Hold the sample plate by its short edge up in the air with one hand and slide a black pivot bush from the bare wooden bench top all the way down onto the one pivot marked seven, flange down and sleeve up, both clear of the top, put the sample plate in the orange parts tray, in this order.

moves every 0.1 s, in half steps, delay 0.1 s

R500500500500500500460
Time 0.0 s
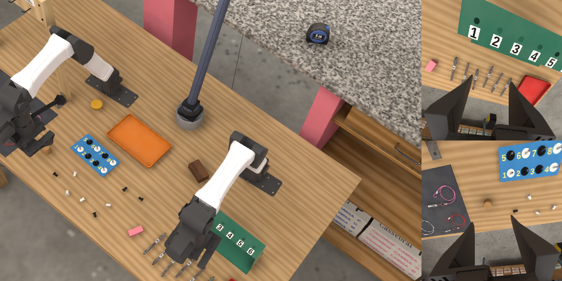C558 R404856468502600501585499447075 L529855389500600501584501446075

R508502501498494500460
R520508500492484501460
R538512502486472501479
R556514500478460502500
R566514497474452503500
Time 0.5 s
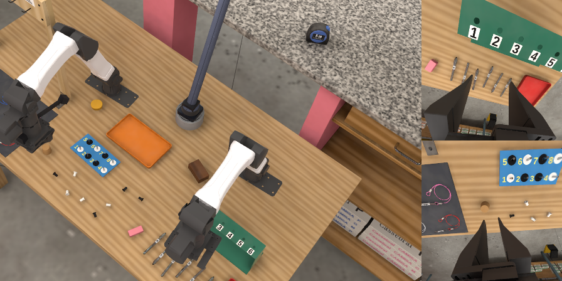C558 R409858468502600496591497459026 L529855389500600501584501446075

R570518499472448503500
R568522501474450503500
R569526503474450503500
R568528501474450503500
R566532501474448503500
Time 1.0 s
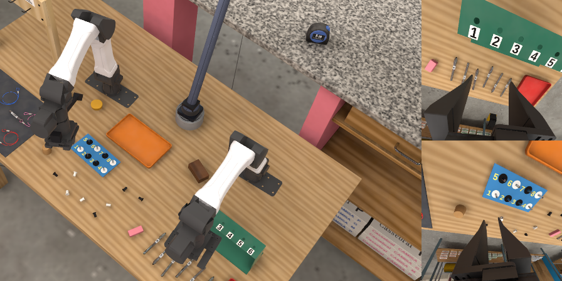C558 R424863468505597478600495497026 L529855389500600501584501446075

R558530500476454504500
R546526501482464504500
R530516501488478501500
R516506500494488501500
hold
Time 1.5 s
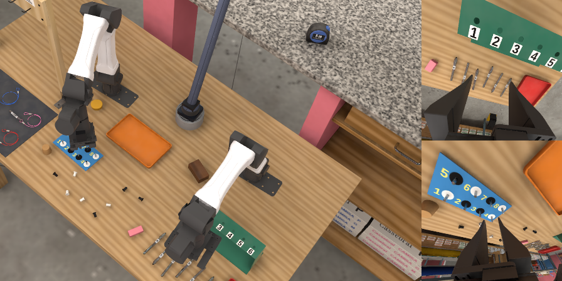C558 R436870468512593465595500531026 L529855389500600501584501446075

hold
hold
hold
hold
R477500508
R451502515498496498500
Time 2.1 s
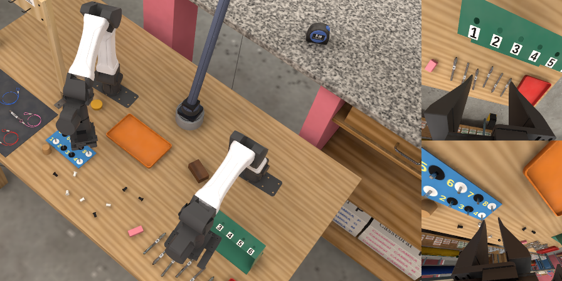C558 R436870468512593465595500531026 L529855389500600501584501446075

R438502520
R436504521
R436506519502496498500
R439506514
R461502508
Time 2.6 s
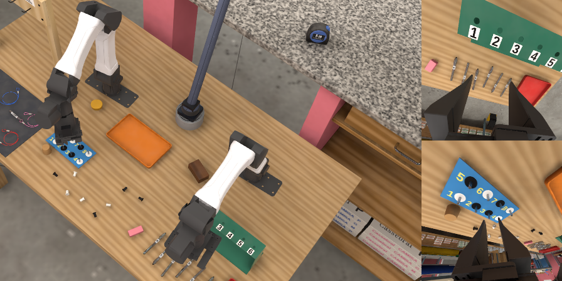C558 R422871473513593464594500533026 L529855389500600501584501446075

hold
hold
R500498496
hold
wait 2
R499522492498492500500
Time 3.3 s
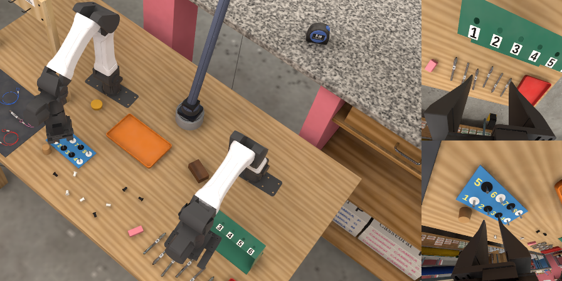C558 R417871474513593464594500534026 L529855389500600501584501446075

R497542486496484502500
R497548490
R500540498500492500500
R502532502
R504530502
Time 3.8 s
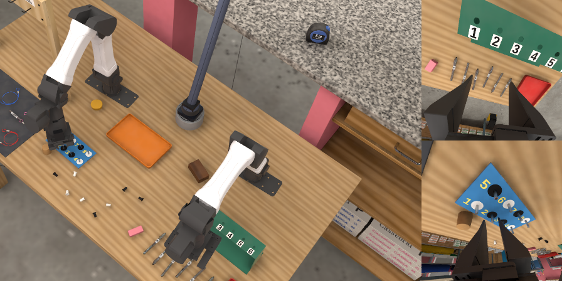C558 R416879472513592463591503540026 L529855389500600501584501446075

R504522502
hold
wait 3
R504516502502500498474
hold
hold
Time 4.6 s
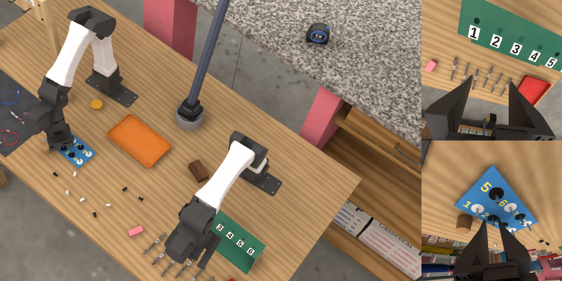C558 R415880471513592463591503540013 L529855389500600501584501446075

hold
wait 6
R502502504500500500500 L493496507499496508461
R502488504 L481492516500490516500
R504464502498500500500 L469484529499484528500
R506438497496500500500 L461478536498480538500
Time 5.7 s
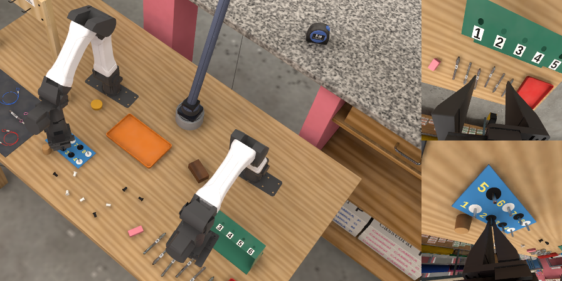C558 R416880471514592463591503540004 L527855390496600502586505448051

R508420477490498503500 L456476541496478545500
R515418452484494502500 L452476543499478546500
R535430432483488496500 L446476546503480548500
R554444420485482489500 L444476548505482552500
R567454411486478485500 L445474552507486554500
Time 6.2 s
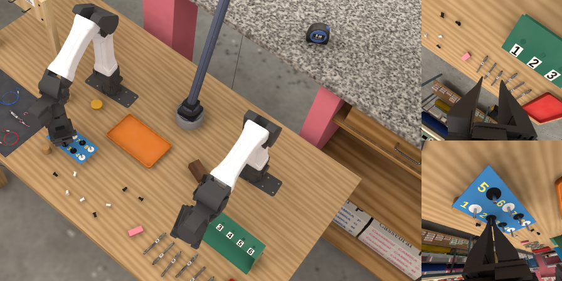C558 R419870469516592463590502543004 L517851399465594498587532462036

R571460408486478483500 L443472554511490553500
R571462410488480481500 L437474555513494553500
R572460414488480481500 L433478557515498553500
R566460419488480483500 L426486564521504552500
R561458424490482485500 L420494568525510550500
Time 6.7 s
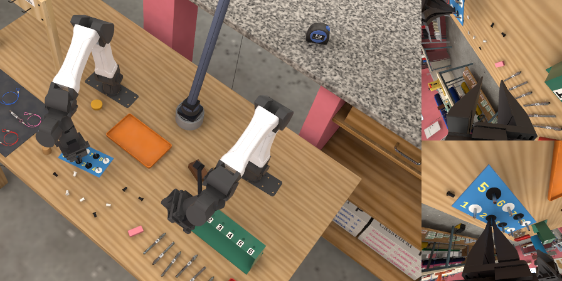C558 R436862448534586461580495559004 L501845412425566501564573476036

R559460426490482485500 L415502573529518545500
R559462430490482485500 L417504575530524541500
R553464442491484487500 L432508563527524531500
R544466455491488489500 L453510551522520522500
R529472471493492491500 L475508531515512511500
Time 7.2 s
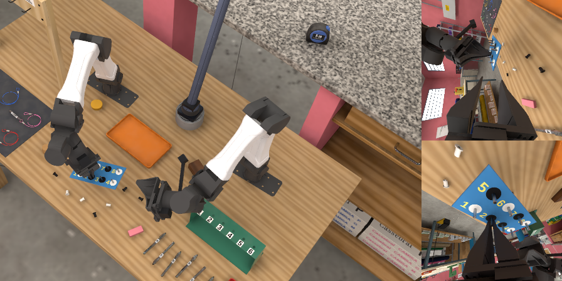C558 R448857433546581464571491570004 L481844427408532523530595489036

hold
hold
hold
hold
L495518511500504500500
L487528515498504502500
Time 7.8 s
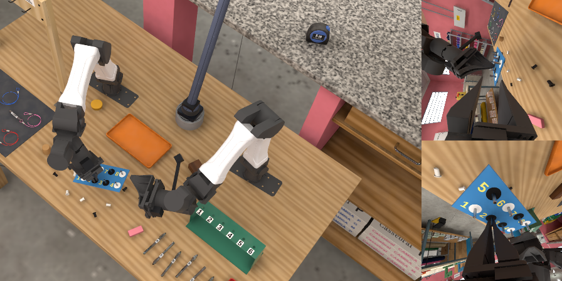C558 R450856431548580465569490572004 L478844430408526529525597492036

L476538521498504504500
L468540519497504506500
L461530516
L461518514498502502500
L465508510
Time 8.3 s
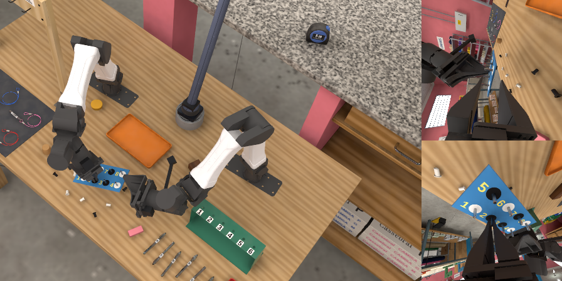C558 R450856431548580465569490572004 L471851435408523531521597489036

L468502503498500502500
L478498500
hold
hold
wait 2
L494500499498500502464
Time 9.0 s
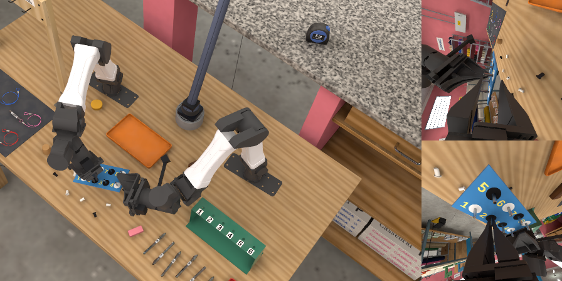C558 R450856431548580465569490572004 L467852436408523531520597489036

hold
hold
hold
hold
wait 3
R509482493495498494516 L494492499
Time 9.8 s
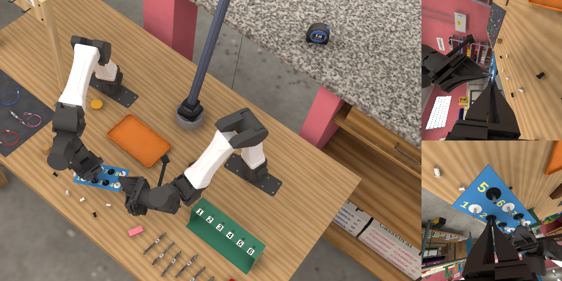C558 R450856431548580465569490572004 L467852436408523531520597489003

R508486495 L494486501498500504500
R506488497498498496500 L492476501495502511500
R502488500500500500500 L492464501493506515500
R496472502 L492460501492506517500
R490458505500496502500 L498458500
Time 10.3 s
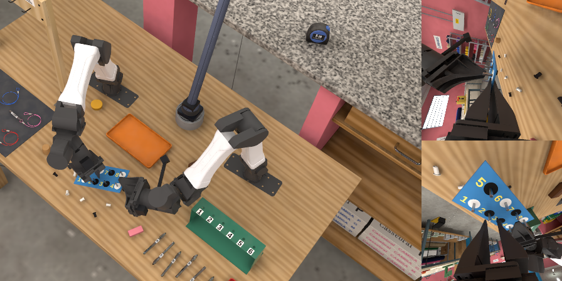C558 R450855431548580465569490572020 L467853435408524530522597490003

R499452514499486510500 L519454486494502517500
R511458525496476520500 L544450474494500517500
R522470542497466532500 L572446457492496519500
R535472553494458539500 L585442449492494519500
R542470558492454543500 L593442446492492519500
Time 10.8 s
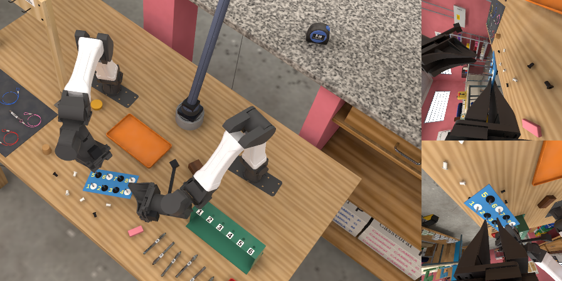C558 R452846437541587473556500583020 L477852428406523526522597491003

R538472560492454543500 L591446447492494519500
R536478559492452541500 L593450446492494519500
R536482557494452541500 L595450446492494519500
R538484555494452541500 L595448446492492519500
R535490547494452541500 L587446449490494519500
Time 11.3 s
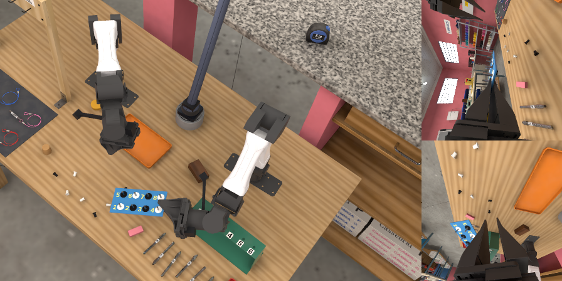C558 R463841450518596479514519597020 L500846412402517513516598493003

R531512531494450541500 L569454463489496515500
R527536509494450539500 L544460477489500513500
R523562490494450539500 L525462489
R518576478494450539500 L510462499489508511500
R517586470496450541500
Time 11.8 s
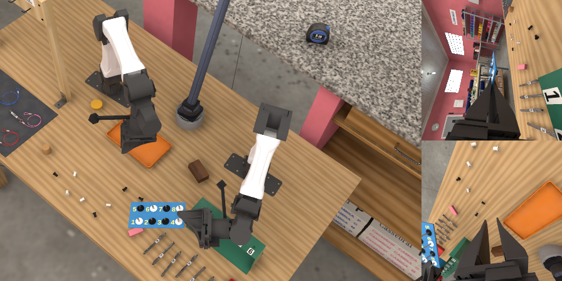C558 R470849453495597476467521592020 L512844404401514505513599494003

R517592466498452542500 L503466506
R519594470498452542500
R520588476500452542500 L501468506491510509500
R516572480502460536500
R510554483501470526500
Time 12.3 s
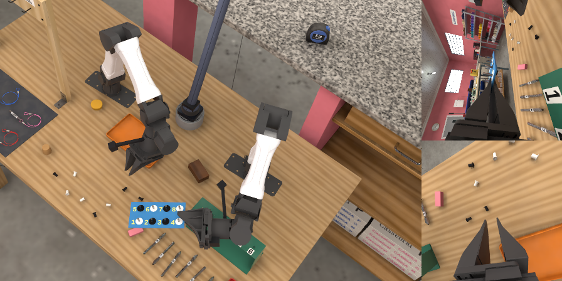C558 R475868446477592468431507572020 L512844404401514505513599494003

R503532492502484516500
hold
hold
R500508502500498504500
hold
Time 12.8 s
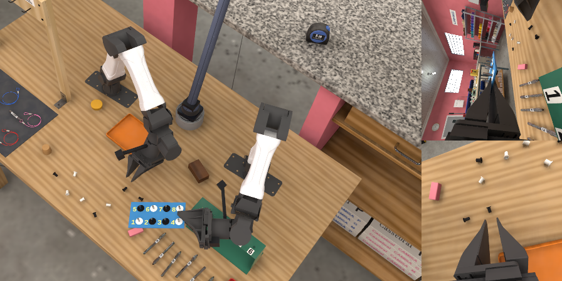C558 R476874443471589465422499563020 L512844404401514505513599494003

hold
hold
R493514495
R488522485500498502500
R484530478
R479534476500498500500
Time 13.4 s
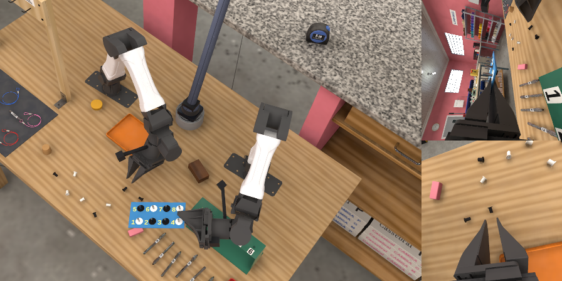C558 R476875442471589464422499562020 L512844404401514505513599494003

R484534481
R491532493
R496528498
R498526502
R498524504502500500500
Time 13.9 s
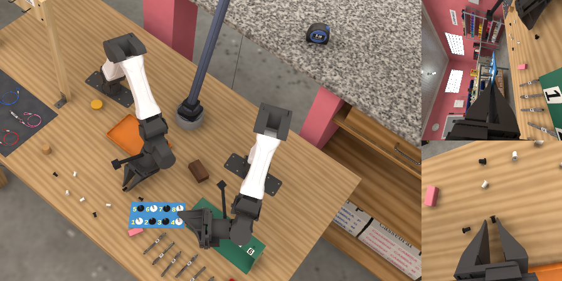C558 R473880438471588463421500562020 L512844404401514505513599494003

R498522504
hold
hold
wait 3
R498518504504500500497
R498518504504500500496
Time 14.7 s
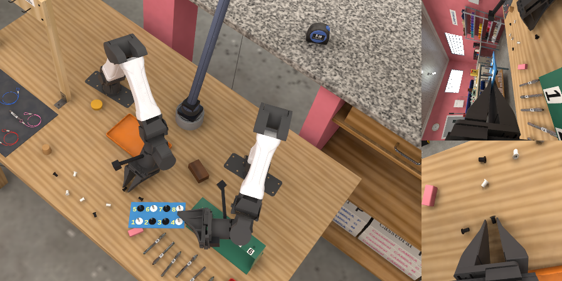C558 R473881438471588462421500562019 L512844404401514505513599494003

R498518504
R498518504504500498497
hold
R500518504504500498497
hold
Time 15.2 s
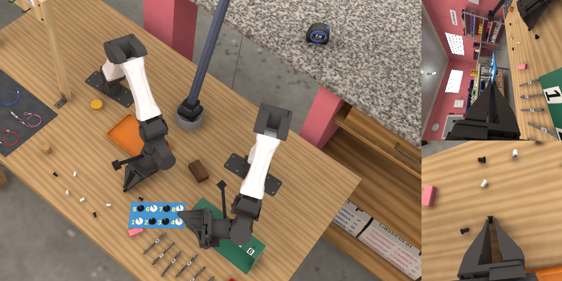C558 R473881438471588462421500562013 L512844404401514505513599494003

R500518502504500498497
hold
R500518504
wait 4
R500498502502500498500
R500474500
R503446494497506492500
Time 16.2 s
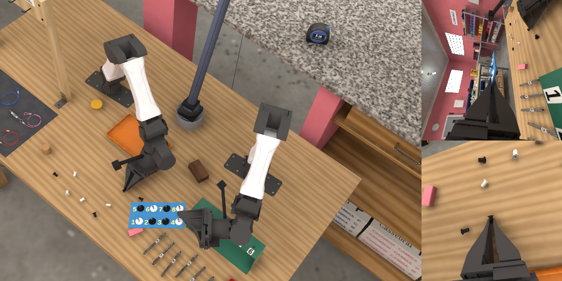C558 R473881438471588462421500562007 L512844404401514505513599494003

R510422483488514483500
R516424476479526470500
R518444476476536462500
R518462480477544456500
R520466482479546454500
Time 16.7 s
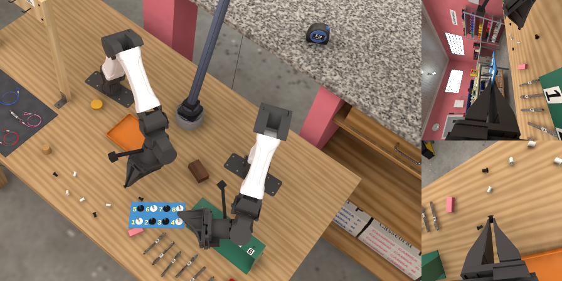C558 R475870435477588459433516572007 L512844404401514505513599494003

R520464480479546454500
R520462480481544454500
R522460478481544452500
R522460478481544450500
R522458478483544449500
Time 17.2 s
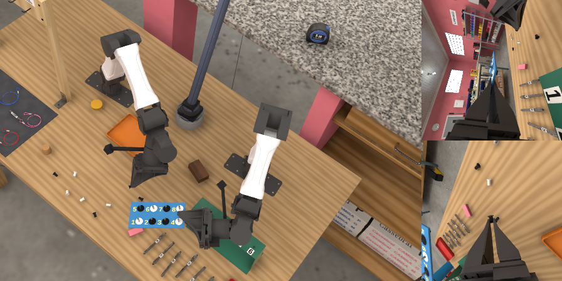C558 R478865433491588454471542586007 L512844404401514505513599494003

R520458480485544447500
R522456478487544447500
R524454478489542447500
R529446473493542446500
R531438473495542446500
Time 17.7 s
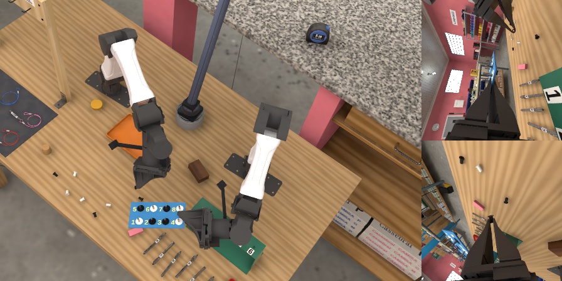C558 R484859428509583445529550581007 L512844404401514505513599494003

R531432471497542446500
R531438473501540446500
R531442473503538447500
R533444473505536447500
R534444475507534445500
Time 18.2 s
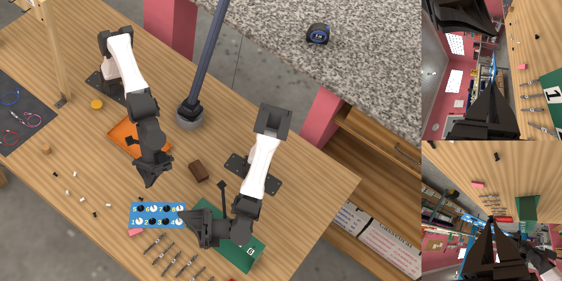C558 R491843422525573437573528562007 L512844404401514505513599494003

R533442473507532445500
R531454469503528453500
R528474463498522464500
R526502457494512477500
R523520451491506487500
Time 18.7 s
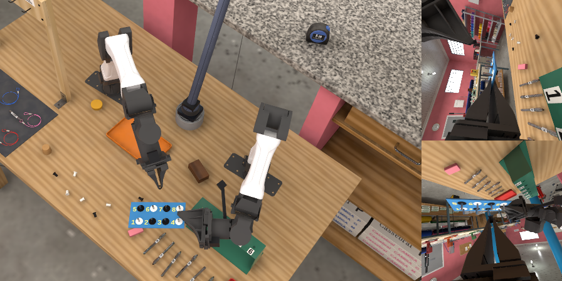C558 R498831416536563431590495542007 L512844404401514505513599494003

R520528456491504493500
R513532467494502497500
R506528479
hold
hold
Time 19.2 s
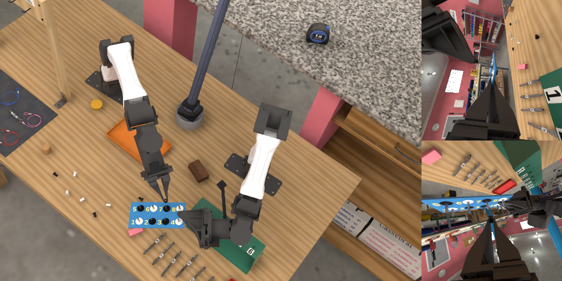C558 R503833406538554425591490539007 L512844404401514505513599494003

hold
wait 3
R499514492496504498500
R499512486490504497500
R497514490492504497500
R500502498494500497500
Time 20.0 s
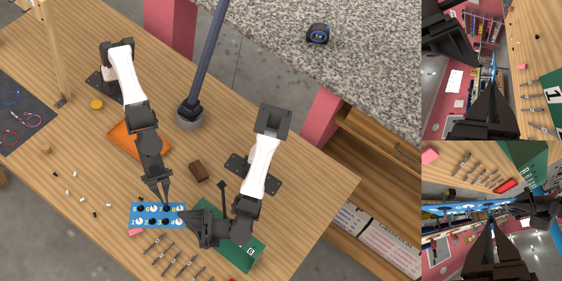C558 R503836405538551423592490538007 L512844404401514505513599494003

R500494500
R502498502496498498500 L501468508
R498500500
R500498504
hold
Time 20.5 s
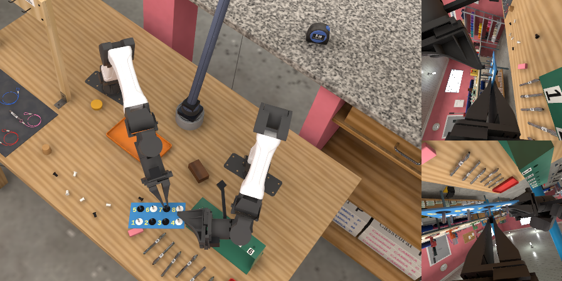C558 R504837404538548421592490539007 L512844404401514505513599494003

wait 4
R497500506500500500500
R495502507502502500500
R495504509
R495504513
R495506515
R493506513
R493506513
R493506515502500500500
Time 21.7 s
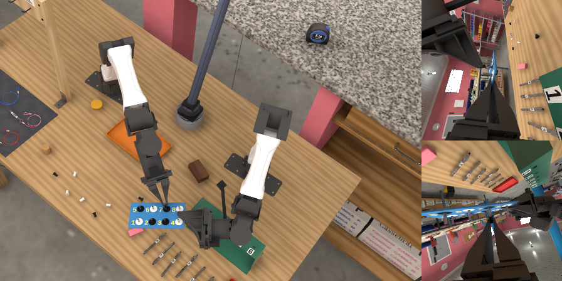C558 R503837405538548421592490538007 L512844404401514505513599494003

R493508513492500497500
R497510514483498494500
R497518512481498494500
R499530512487498495500
R497548510496498498500
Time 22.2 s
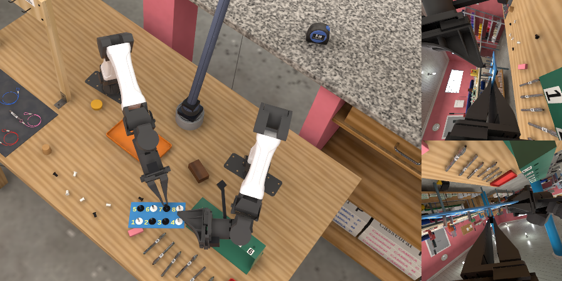C558 R504836405541536416591491540007 L512844404401514505513599494003

R501564512506496501500
R498574518513494505500
R500582522
R499578526517496506500
R495574527519498506500
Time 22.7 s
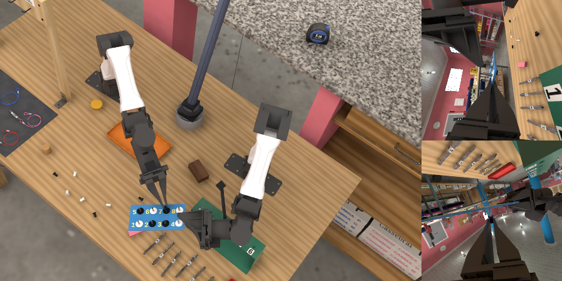C558 R504838405542525413590492542007 L512845403401515503515599493003

R495572529
hold
R495572527
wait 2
R494578521520500502500
R495582515516502498500
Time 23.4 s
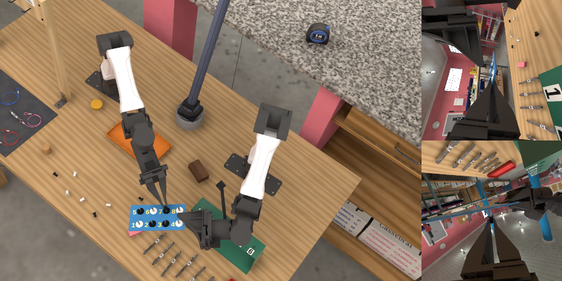C558 R504838405543523412590492542007 L512845403401515503515599494003

R498582516514502499500
R496582517514500501500
R500584518515498505500
R502578518513496507500
R497556512513498509500
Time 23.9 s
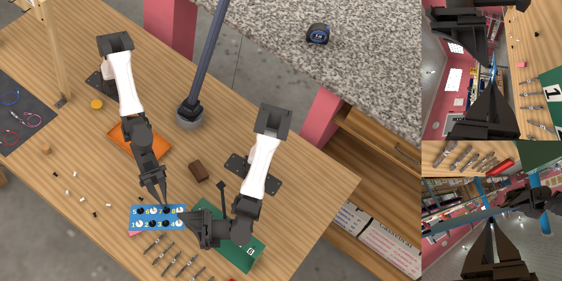C558 R504841405543517411590489542007 L512845404401515503515599494003

R499546512
R497546510
R497546510
hold
hold
hold
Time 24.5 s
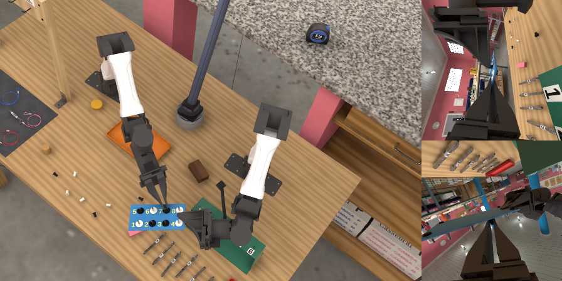C558 R504842405544516411590490542007 L512845404401515503515599494003

R497546510515498507517
hold
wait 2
R499528506511500505500 L501466510493512511500
R498510502504500502500 L501470508493510509500
R496486498500500500500 L499474506493508507500
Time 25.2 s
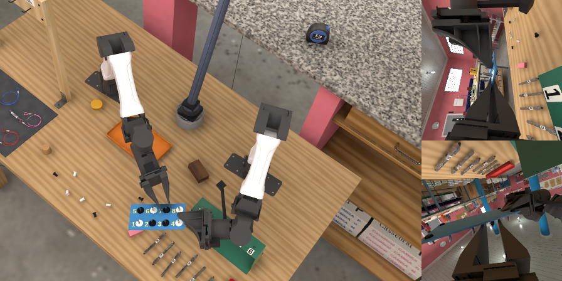C558 R504842405544517412590490542024 L512845404401515503515599494003

R498458496498500500500 L498476504493506507500
R488438499498498502500 L493476507493506507500
R471430507499498508500 L482478518492510505500
R447438517506496519500 L463484534494514503500
R426460527517492532500 L443488548494518503500
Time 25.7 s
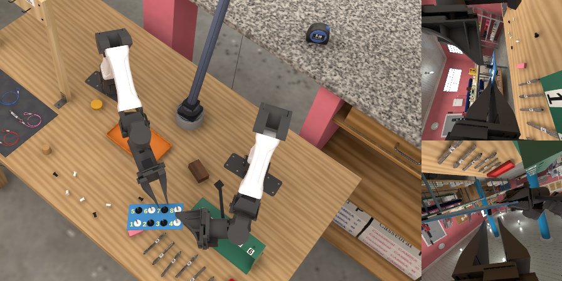C558 R500836406543522412590493543024 L510845405401516504516599494003

R411480537526488538500 L427486558494522503500
R406498544532486537500 L423486558492522503500
R406506546533484533500 L421486554492520503500
R404510548535480529500 L416484549490520505500
R404516546534478523500 L416478549491520509500
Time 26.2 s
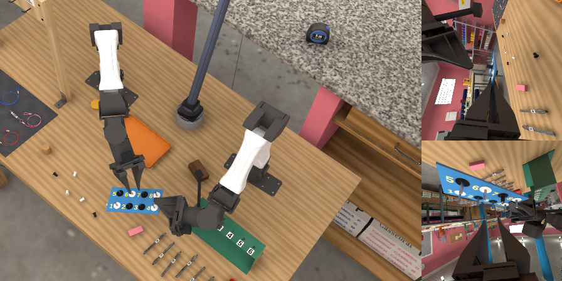C558 R478837416540556428585507553024 L493848418404522516521598493003

R404526544534478517500 L419472550489520511500
R404536548535478509500 L417470555489520513500
R408536547534480503500 L419470552491520513500
R418530542530482497500 L424472548491518513500
R435520533522486496500 L438468538491514515500
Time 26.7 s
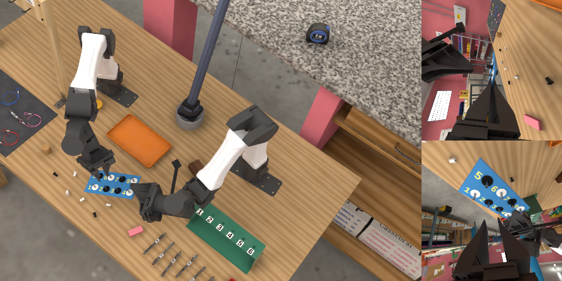C558 R454844427544577454573499568024 L475851430407524527522597489003

R458510520514490495500 L454464527492510517500
R479504508 L471460513494508517500
hold
hold
L488458497
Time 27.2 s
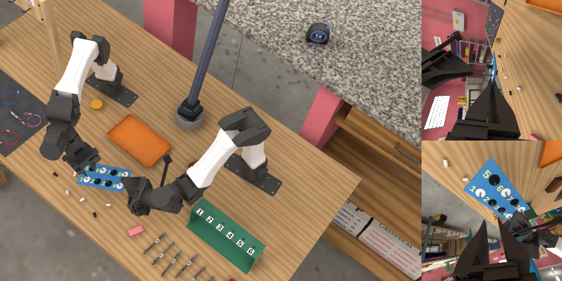C558 R447845431548580463570492571024 L469852435408525531522597488003

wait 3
R512528499504498496500
R520550498503496494500
R522558502
R520548502504498496500
R518536502502498498500
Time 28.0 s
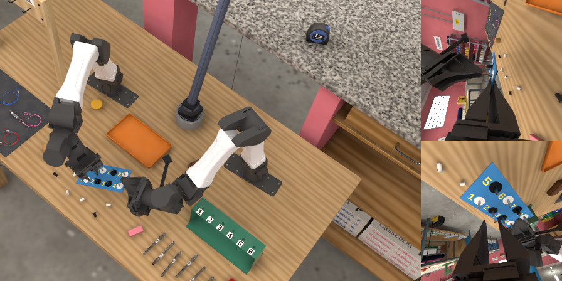C558 R449853431550579464568490572024 L469852435408525531522597488003

R512524501
R508516501500500500500
hold
hold
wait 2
R504500500500500500476
